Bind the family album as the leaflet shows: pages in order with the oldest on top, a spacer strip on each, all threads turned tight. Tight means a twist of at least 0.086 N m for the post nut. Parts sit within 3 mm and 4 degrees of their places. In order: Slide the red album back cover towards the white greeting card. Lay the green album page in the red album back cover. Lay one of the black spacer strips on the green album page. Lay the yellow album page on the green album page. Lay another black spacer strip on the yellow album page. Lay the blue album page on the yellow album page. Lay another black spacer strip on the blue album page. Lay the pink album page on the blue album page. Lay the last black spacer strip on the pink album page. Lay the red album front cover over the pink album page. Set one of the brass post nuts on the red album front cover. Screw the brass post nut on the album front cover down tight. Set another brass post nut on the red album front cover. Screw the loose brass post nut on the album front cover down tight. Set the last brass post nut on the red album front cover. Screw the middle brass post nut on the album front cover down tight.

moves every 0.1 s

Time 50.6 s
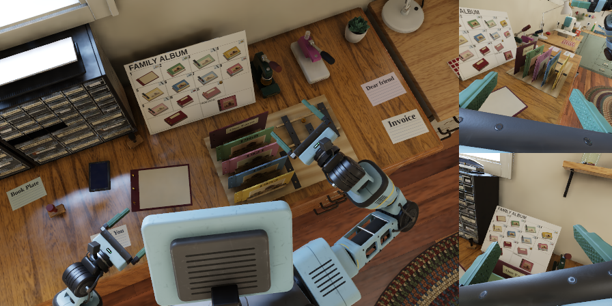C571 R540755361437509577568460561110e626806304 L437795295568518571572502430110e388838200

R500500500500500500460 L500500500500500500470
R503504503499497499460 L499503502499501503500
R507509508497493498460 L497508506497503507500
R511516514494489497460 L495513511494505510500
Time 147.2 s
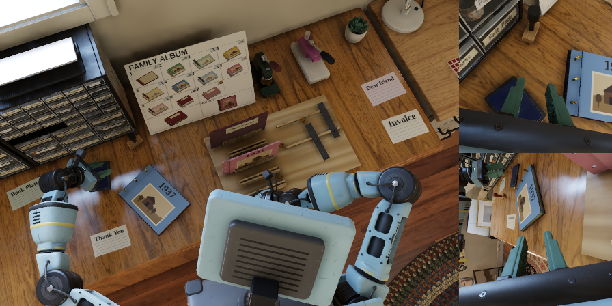C571 R501828319412548507544574550026e615761312 L394837351543579544571500430032e384793250

R541488523513487503500
R541488524513486503500
R541488525513486502500
R541489525513487502500
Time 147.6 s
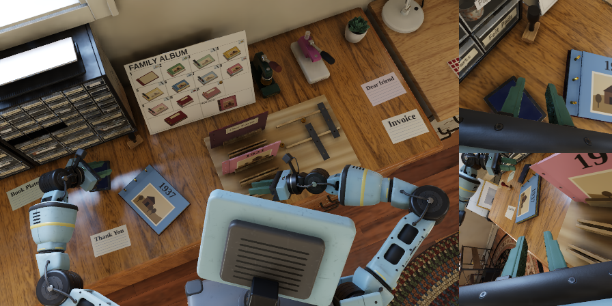C571 R517823328410544500532565569026e637776301 L394837351543579544571500430032e384793250

R539490525513487502500
R537490526513486502500
R534491526513486502500e504507496
R532493526513486502500e500503500
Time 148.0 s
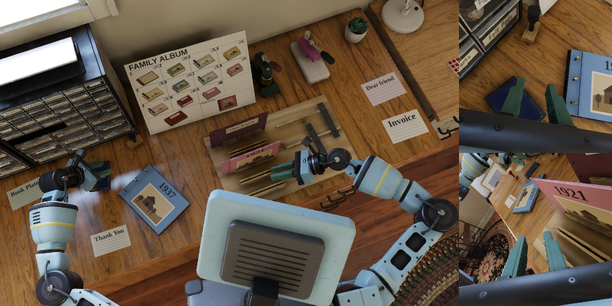C571 R536818340410543490513548587026e643783296 L394837351543579544571500430032e384793250

R528495526514486502500
R525497527514486502500
R520499527513487502500
R515502528513487502500
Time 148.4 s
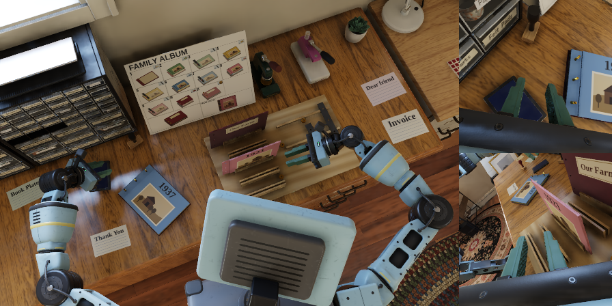C571 R547817352412543480493529595026e640785300 L394837351543579544571500430032e384793250

R508506528513486502500
R502509529514486502500
R499512530514487502500
R497514528513488502500
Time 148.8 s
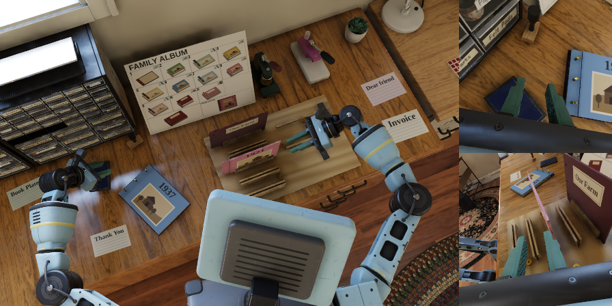C571 R549819362415545472475511596026e627788309 L394837351543579544571500430032e384793250

R494519518509491501500e470506516
R492522508505495500500
R494514502
hold
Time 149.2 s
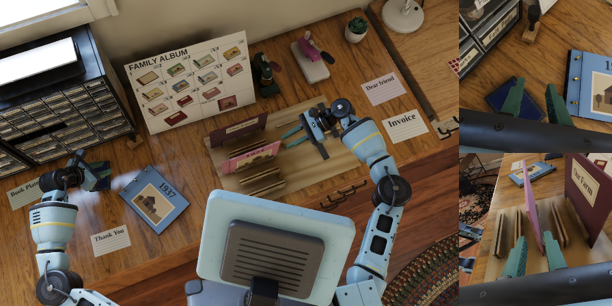C571 R547828369418547468463500593026e618791315 L394837351543579544571500430032e384793250

R500500500
hold
R499502500
R492507497
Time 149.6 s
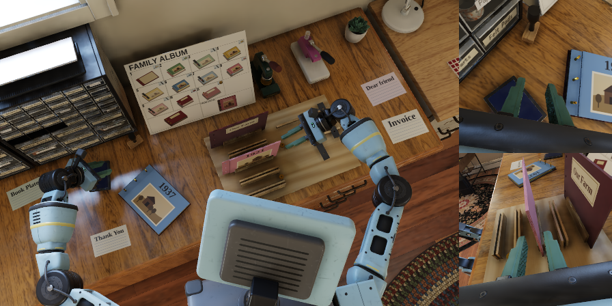C571 R547828369418547468464500593026e618791315 L394837351543579544571500430032e384793250

R485514493500500500491
R480516491
R478515491
R478513492
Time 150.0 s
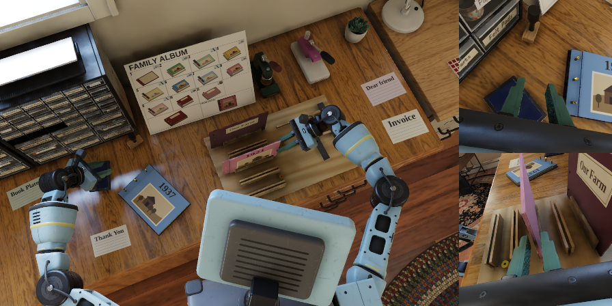C571 R539834366418547468464500593017e617794315 L394837351543579544571500430032e384793250

R482511493
R489506495
hold
R500500500
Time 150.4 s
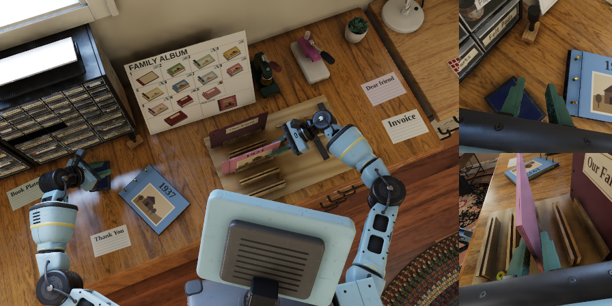C571 R534837364418547468464500593017e616796315 L394837351543579544571500430032e384793250

R501500500500500500483
hold
hold
hold
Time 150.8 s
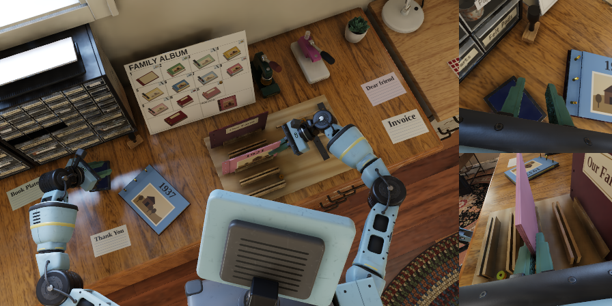C571 R534837364418547468464500593004e616796315 L394837351543579544571500430032e384793250

hold
hold
R502491501
R504481502
R508472504
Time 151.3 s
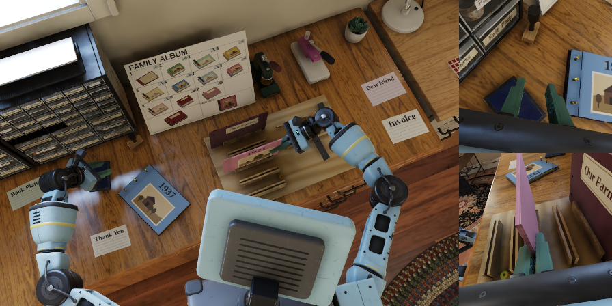C571 R535832364418547468464500593004e616794315 L394837351543579544571500430032e384793250

R511470505e504484500
R512473505
R510481503
R505489502
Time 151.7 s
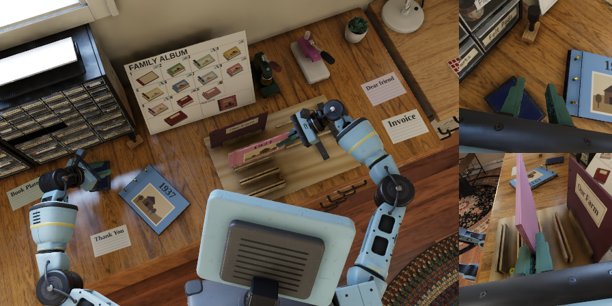C571 R540822366418547468464500593004e618789314 L394837351543579544571500430032e384793250

hold
hold
hold
L511500502500496500500e498495495
L524500504501491500500
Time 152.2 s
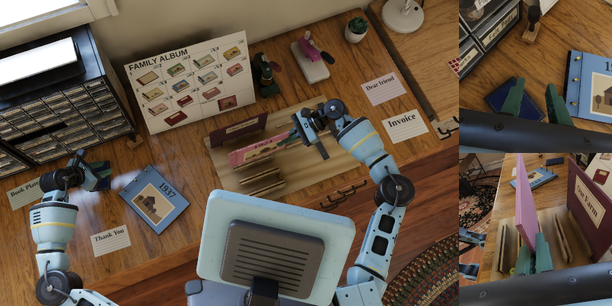C571 R540821366418547468464500593004e618788314 L395837351542579545573500432032e383793250

L536499505501488500500
L543499505501486499500
L546499506502484499500
L546499506502483500500
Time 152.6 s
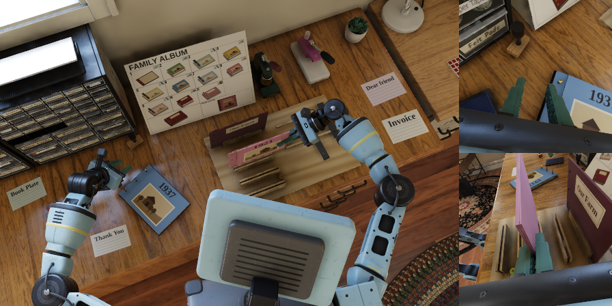C571 R540821366418547468464500593004e618788314 L412837353532578554585501448032e382791247

L547499506501484500500
L546499506501484499500
L545500505501484499500e510495520
L542499505501484499500e513495524
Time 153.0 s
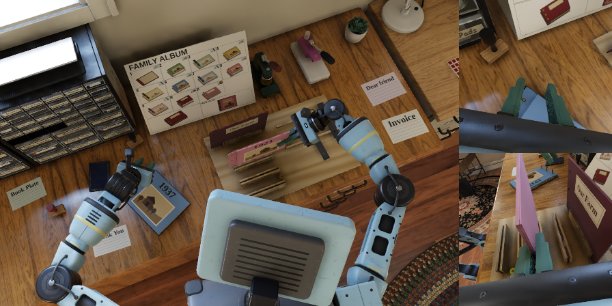C571 R540821366418547468464500593004e618788314 L432837355518577561595502470032e385789254

L535499504501487499500
L525499503501490500500
L513499502
hold
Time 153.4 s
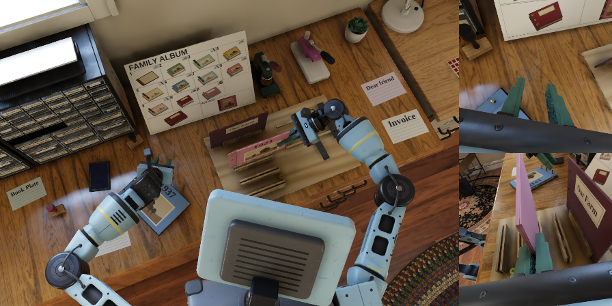C571 R540821366418547468464500593004e618788314 L444836357509576565599502484032e390789261

hold
hold
B500499500
B500497500
B499493500
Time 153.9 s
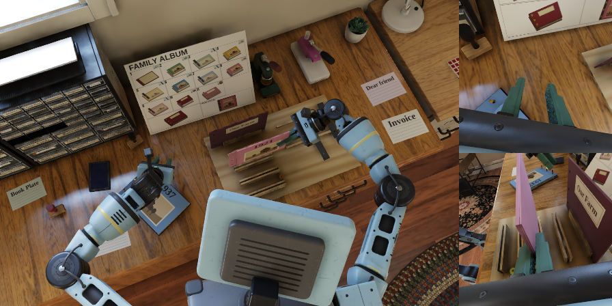C571 R540821366418547468464500593004e619788315 L444836357509576564599502484032e390789261

B499489500
B499486500
L501500500 B499483500
B498480500
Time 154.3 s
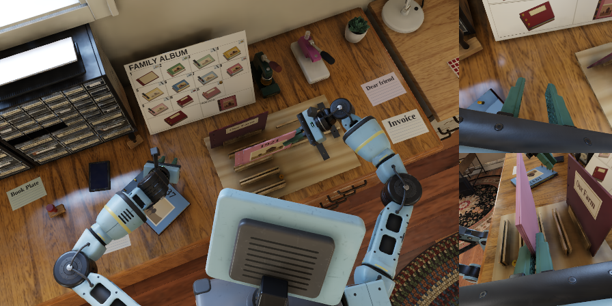C571 R546821367418547468464500593004e624788315 L450836358509576564599501484032e396789262

B498476500
B498474500
B498471500
B497469500
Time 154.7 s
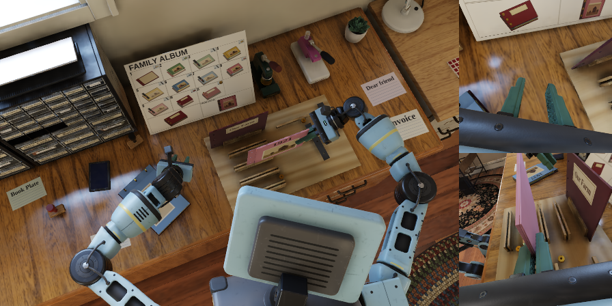C571 R557821368418547468464500593004e636788317 L461836359509576564599501484032e407789263

B497467500
B497465500
B497463500
B497462500
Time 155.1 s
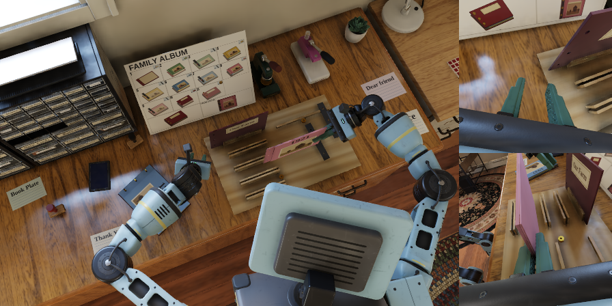C571 R570821370418547468464500593004e650788318 L474836360509576564599502484032e422789265

B497461500
B497461500
B497461500
B497461500
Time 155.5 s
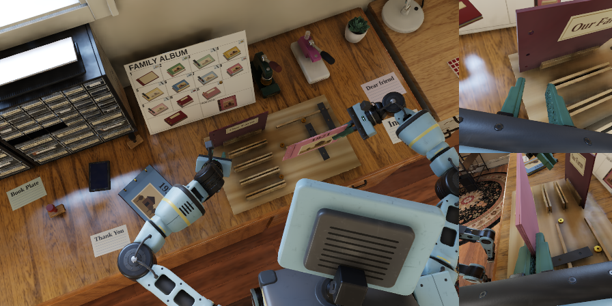C571 R589821372418547468464500593004e667788321 L492836363509576564599502484032e439789267

B497461500
B497462500
B497463500
B497464500
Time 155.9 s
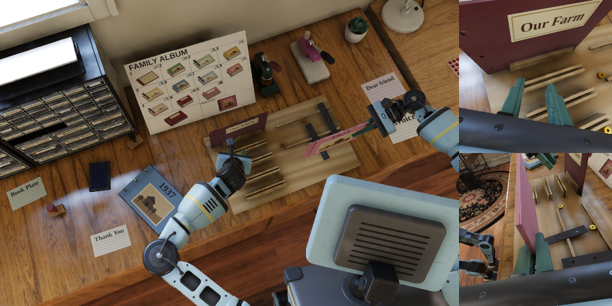C571 R603821374418547468464500593004e684788323 L507836365509576564599502484032e455789269

B497466500
B497468500
B498470500
B498473500
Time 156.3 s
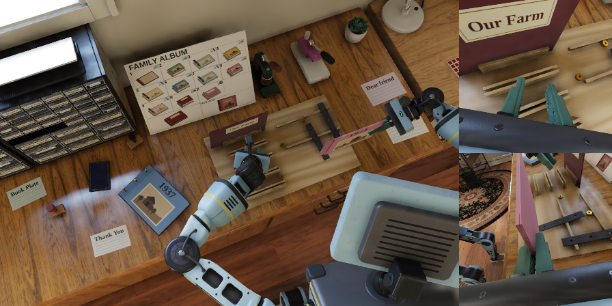C571 R617821376418547468464500593004e698788324 L521836367509576564599502484032e469789271

B498476500
B498479500
B499481500
B499484500
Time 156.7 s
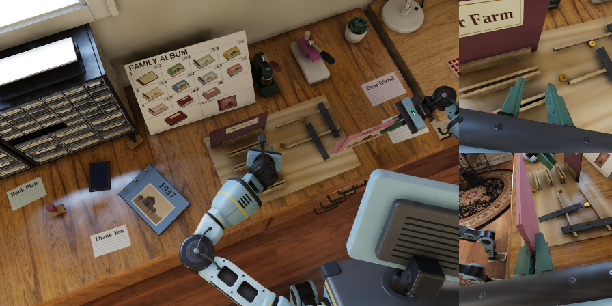C571 R628821377418547468464500593004e707788326 L532836368509576564599502484032e478789272

B499488500
B499492500
B500496500
hold
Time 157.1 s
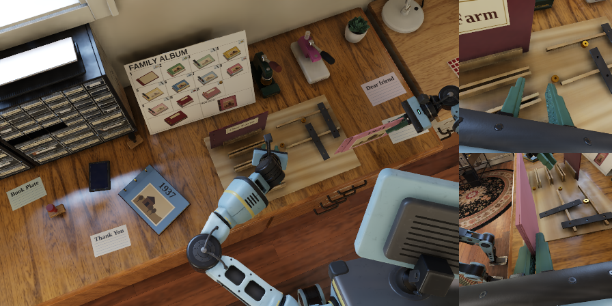C571 R632821378418547468464500593004e711788326 L536836368509576564599502484032e482789273

hold
hold
hold
hold
hold
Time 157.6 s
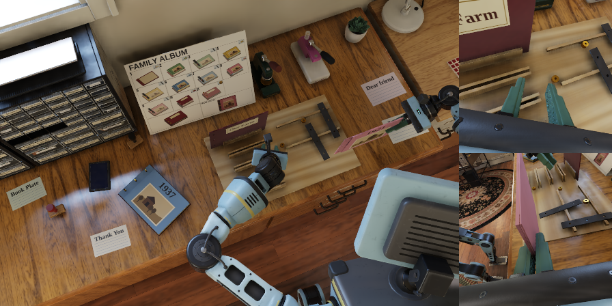C571 R632821378418547468464500593004e711788326 L536836369509576564599502484032e482789273

R513500505 L512500501500496500504
R528500511 L526500503501491500500
R541500517 L539499505501487500500
R544500519 L545499505501484500500e532501536
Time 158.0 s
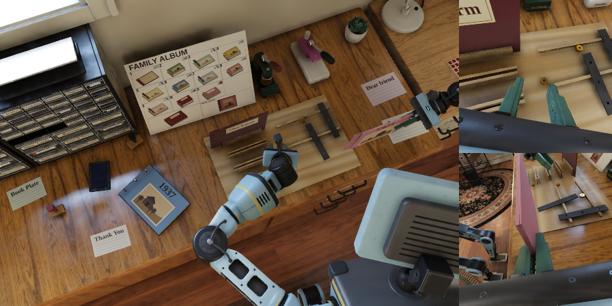C571 R642821382418547468464500593004e711789326 L545836370502575566600501495036e488790280

R539500516 L548499505501482500500e541500540
R529500512 L548499505501482500500e545502538
R515499506 L549499505502483500500e551503536
L548500504502483500500e555503533
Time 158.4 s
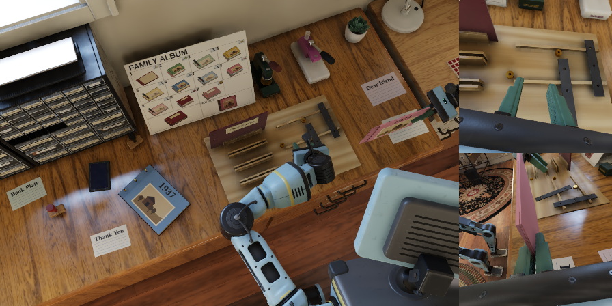C571 R655821387418547468464500593004e707790328 L564836371487575565598501518036e507791296

R500500500 L548499504501483500500e559503529
R500500500 L545502503501484500500e558505523
L532509502501489500500e541508513
L516516501501494500500e521509505
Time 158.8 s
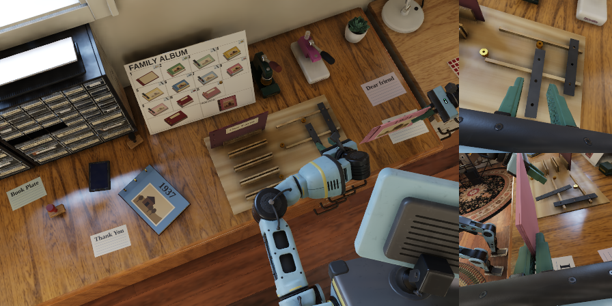C571 R656821387418547468464500593004e707790328 L584838373471573562591500542036e530793306

L504512501
hold
L500500500
hold
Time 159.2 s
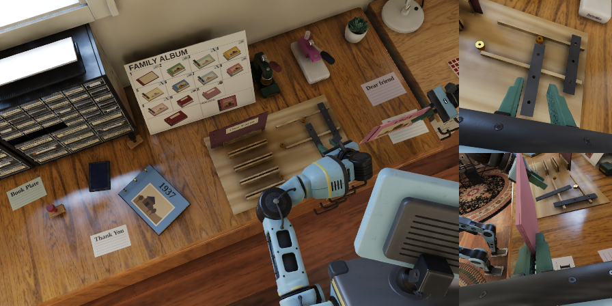C571 R655821387418547468464500593004e707790328 L586841373470573561590500544036e532794306

L499501501500500500497
L497509504502500501500
L496517507505500503500
L495519508506500503500
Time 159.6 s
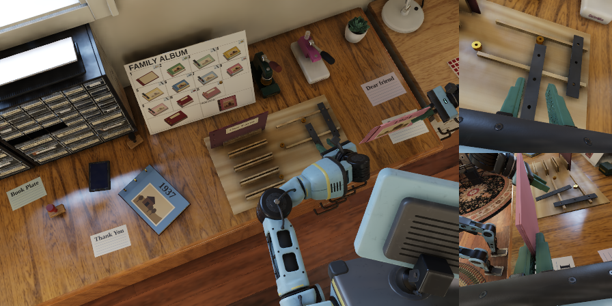C571 R655821387418547468464500593004e707790328 L584844374469570564590500544033e532796306

L496518507505501502500
L497516504503501501500
L499514502
L500508500
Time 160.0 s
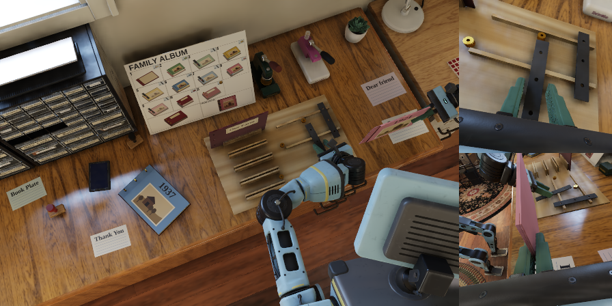C571 R655821387418547468464500593004e707790328 L583852377468567567590500543033e533800306

hold
hold
L500500500500500501494
hold
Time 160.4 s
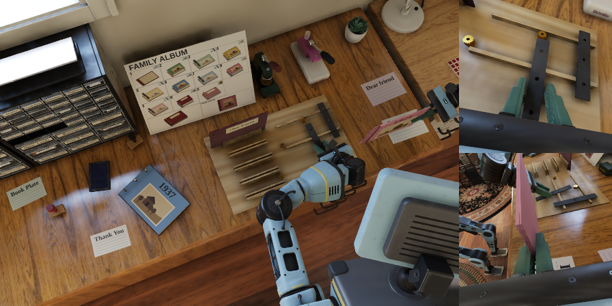C571 R655821387418547468464500593004e707790328 L583852376467566567590500543027e533801306

L500500500500500500494
L500499500500500500494
L500500500500500500494
hold
L500500500500500500494
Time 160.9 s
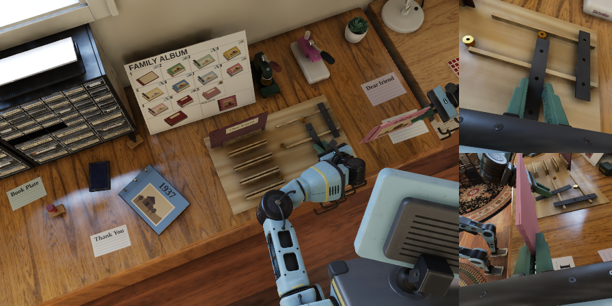C571 R655821387418547468464500593004e707790328 L583852377467566567590500543023e533801306

hold
hold
R494499495496503501500 L501485498
R487498489491505501500 L501471495
R482497485488508501500 L493467489500505499500
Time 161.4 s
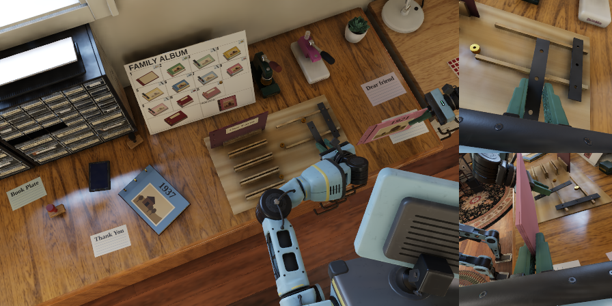C571 R651821384416544468469508595004e710790326 L584844375468566568591500542023e532798306

R478497483486509501500 L483473484499511500500
R476497481484510502500 L474482482498516500500e450482483
R476497481484510502500 L470488481498519500500
R478497481484510502500e516498491 L469492479498519500500
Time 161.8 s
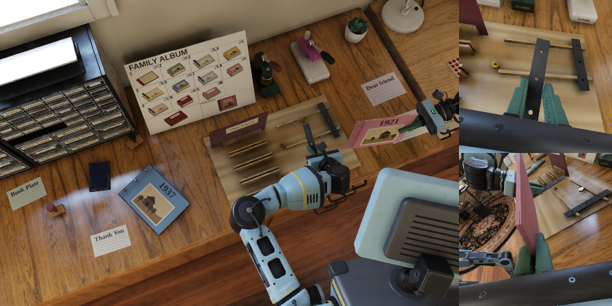C571 R641820376411535472482529594004e719791321 L572836367485567572598501519023e512791299

R477497481484510502500 L469493478498519500500
R477497482485510502500 L469492478498519500500
R477497482485510502500 L470491479498519500500
R477497482484510502500 L475493482499516500500e466490464
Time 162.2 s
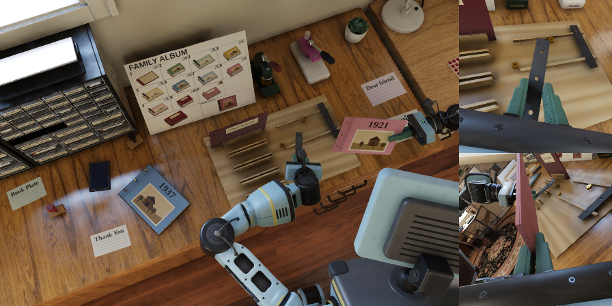C571 R632819370407528478493547588004e725790318 L561833359503569572600502495023e491788283

R478497482484510501500 L482495487499511500500
R478497483485509501500 L490497493499506500500
R478498483486509502500
R482498486488508502500
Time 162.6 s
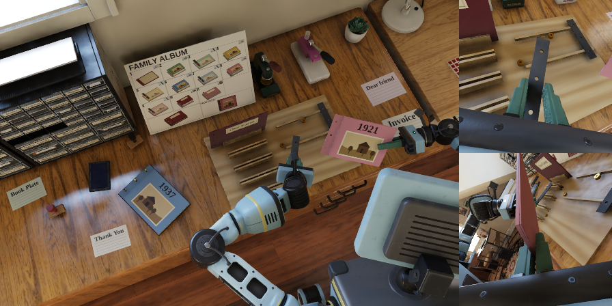C571 R621818361403521487505568573004e728791315 L556832355511570571599501484023e484785275

R488498490491506501500
R493499495495503501500
hold
hold
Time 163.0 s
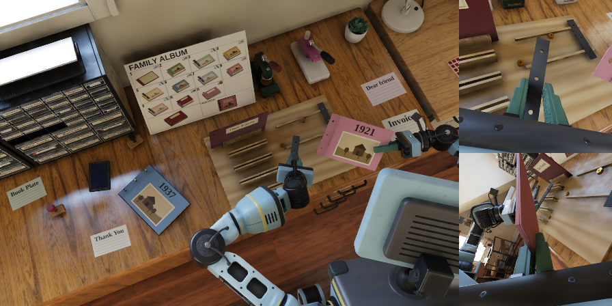C571 R619817359402520490507572569004e729791314 L556832356510570571599502484023e484785276

hold
R500499499 B500501500
B500503500
B500505500
B499508500
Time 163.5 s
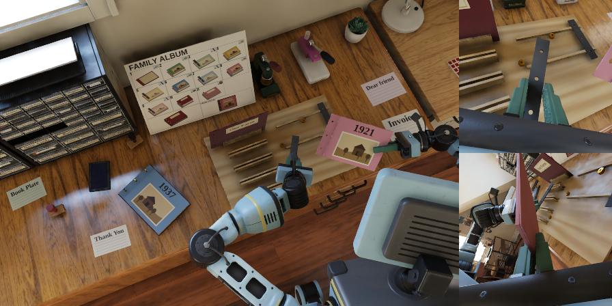C571 R618817359402520490507572569004e728791314 L555832355510570571599502484023e483785275

R500500500 B499511500
B499513500
B499516500
B498518500
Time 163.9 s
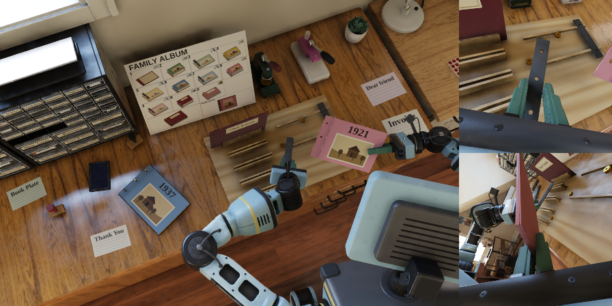C571 R614817358403520490507572569004e722791312 L550832354510570571599502484023e478785274

B498521500
B498523500
B498526500
B498528500
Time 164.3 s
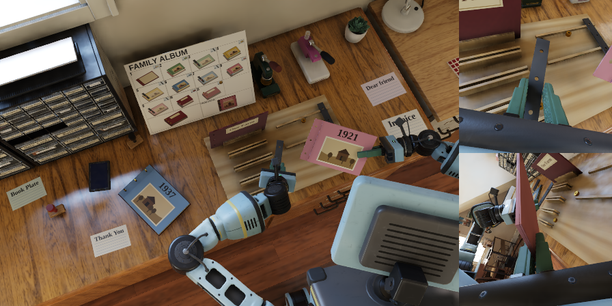C571 R605817355402520490507572569004e713791310 L541832351510570571599502484023e468785271

B498529500
B498531500
B497533500
B497534499
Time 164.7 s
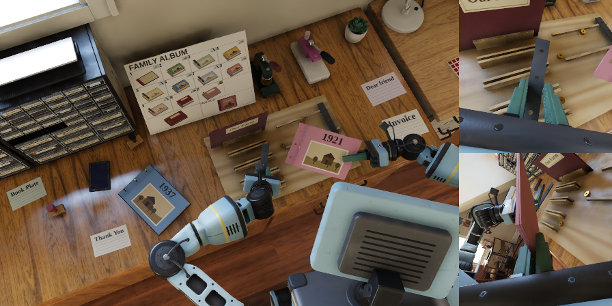C571 R590817351402520490507572569004e700791306 L527832347510570571599502484023e456785267

B497536499
B497537500
B497538500
B497539500
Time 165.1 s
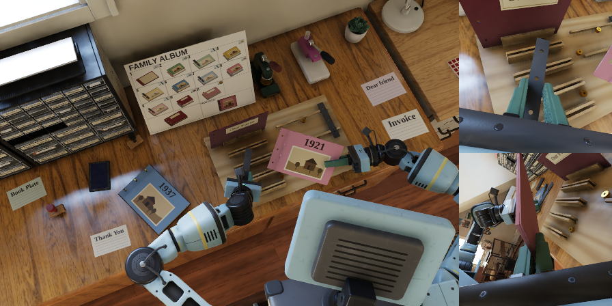C571 R575817346402520490507572569004e685791301 L512832343511570571599502484023e441785263

B497540500
B497540500
B497540500
B497540500
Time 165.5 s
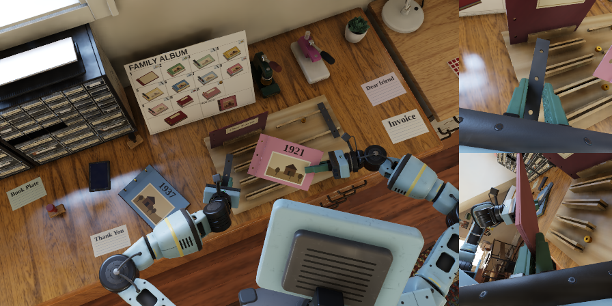C571 R559817341402520490507572569004e668791296 L495832338511570571599501484023e424785258

B497541500
B497540500
B497539500
B497539500
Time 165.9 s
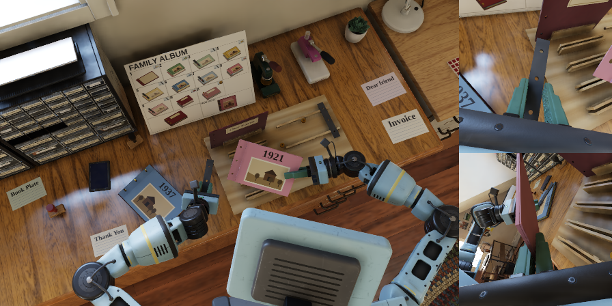C571 R544817337403520490507572569004e652791292 L481832334511570571599501484023e407785253

B497539499
B497537499
B497536500
B497535500
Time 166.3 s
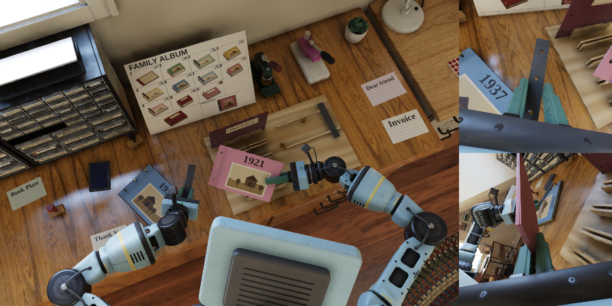C571 R527817332402520490507572569004e636791287 L463832329511570571599502484023e392785249

B497533500
B497531500
B498529500
B498528500
